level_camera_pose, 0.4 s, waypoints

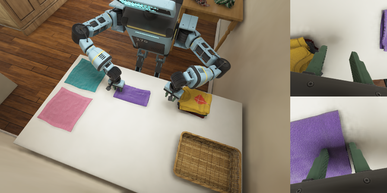R -163 950 554, -1 100 1, -95 -1 31, 40. L 209 824 428, -1 100 0, -79 -1 61, 45. Base. Camera 969, 4 88 46, 100 -5 0
R459737389499600501405499531040 L552706357499600500421499561045 B500500500

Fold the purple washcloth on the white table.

R459739389499600501405499531043 L553706356499600500419499559045
